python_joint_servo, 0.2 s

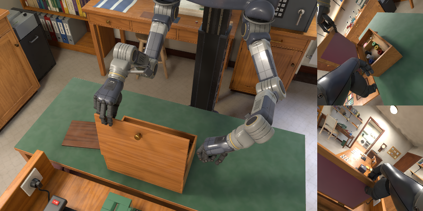R joints -3 65 -3 70 1 -73 2, 733 -146 339, 42 2 -91, 91 6 42, 13, tips 15 33 124, 23 61 125, 6 61 126, -10 40 66, -22 39 60. L joints 24 74 -41 41 76 -90 -85, 656 205 187, 20 1 -98, -5 100 0, 30, tips 15 -24 124, 24 -70 126, 6 -69 125, -10 -40 66, -22 -39 60. Torso joints 582. Base. Camera 1179 239 1040, -61 -28 -75, -40 92 -2
right.servo_j([-0.048, 1.129, -0.055, 1.223, 0.018, -1.268, 0.037])
right.gripper.move(0.013)
right.move_thumb(0.015, 0.033, 0.124)
right.move_index(0.023, 0.061, 0.125)
right.move_middle(0.006, 0.061, 0.126)
right.move_ring(-0.010, 0.040, 0.066)
right.move_little(-0.022, 0.039, 0.060)
left.servo_j([0.421, 1.285, -0.709, 0.708, 1.327, -1.568, -1.477])
left.gripper.move(0.030)
left.move_thumb(0.015, -0.024, 0.124)
left.move_index(0.024, -0.070, 0.126)
left.move_middle(0.006, -0.069, 0.125)
left.move_ring(-0.010, -0.040, 0.066)
left.move_little(-0.022, -0.039, 0.060)
torso.move(0.582)
base.move(0.000, 0.000, 0.000)

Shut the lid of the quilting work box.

right.servo_j([-0.046, 1.103, -0.053, 1.271, 0.019, -1.275, 0.038])
right.gripper.move(0.016)
right.move_thumb(0.015, 0.031, 0.124)
right.move_middle(0.006, 0.063, 0.126)
right.move_little(-0.021, 0.039, 0.060)
left.servo_j([0.422, 1.285, -0.710, 0.710, 1.327, -1.568, -1.476])
left.move_little(-0.021, -0.039, 0.060)
